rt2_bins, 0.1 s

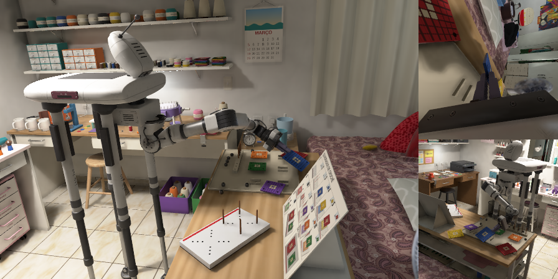R 835 302 96, 84 -26 -48, 46 -15 88, 6. Base. Camera 923 -1232 723, -30 89 -34, 95 30 -5

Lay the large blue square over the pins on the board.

0 128 127 141 128 128 128 244 128 128 128
